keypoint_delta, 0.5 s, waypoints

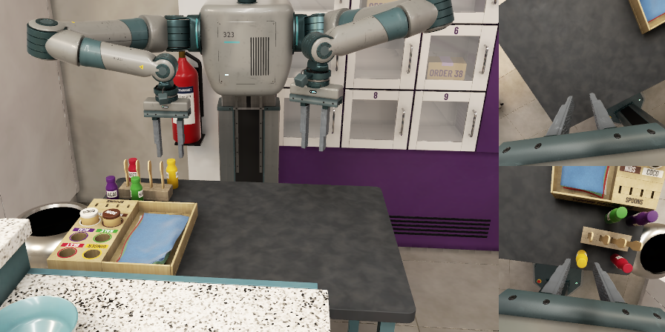R -241 615 1458, 0 100 0, -100 0 10, 53. L 168 532 1311, -1 100 -1, -90 0 44, 38. Base. Camera 731, 0 41 91, 100 1 0

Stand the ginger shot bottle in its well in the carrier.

R500566500495499501506499498 L500500500 B500500500
